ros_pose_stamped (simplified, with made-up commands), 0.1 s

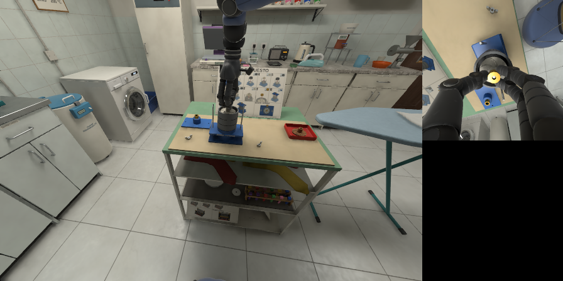R 745 -8 196, -1 0 -100, -90 44 0, 12, tips 0 -18 177, 15 17 178, -15 15 178. Base. Camera 142 7 465, 77 8 -63, 11 -99 0
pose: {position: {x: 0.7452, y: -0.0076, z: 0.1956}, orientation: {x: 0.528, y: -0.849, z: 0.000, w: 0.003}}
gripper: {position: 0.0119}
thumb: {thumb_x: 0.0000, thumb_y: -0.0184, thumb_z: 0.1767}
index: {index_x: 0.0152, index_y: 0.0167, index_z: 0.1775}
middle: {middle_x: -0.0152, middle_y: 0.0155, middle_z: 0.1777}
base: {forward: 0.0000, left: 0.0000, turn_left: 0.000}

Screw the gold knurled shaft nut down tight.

pose: {position: {x: 0.7427, y: -0.0111, z: 0.1960}, orientation: {x: 0.332, y: -0.943, z: 0.003, w: 0.005}}
gripper: {position: 0.0000}
thumb: {thumb_x: 0.0000, thumb_y: -0.0044, thumb_z: 0.1709}
index: {index_x: 0.0152, index_y: 0.0097, index_z: 0.1746}
middle: {middle_x: -0.0152, middle_y: 0.0082, middle_z: 0.1749}
base: {forward: -0.0001, left: -0.0001, turn_left: 0.000}
